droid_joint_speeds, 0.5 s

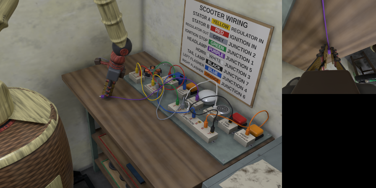R joints 82 49 23 86 39 31 22, 204 -557 38, 31 10 -94, -63 77 -12, 11. Torso joints 387. Base. Camera -707 132 806, 58 -59 -56, -71 -71 0

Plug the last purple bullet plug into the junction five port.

[0.05, -0.56, 0.35, 0.28, 0.37, -0.57, -0.85, 1.00, 0.000, 0.000, 0.000, 0.000]
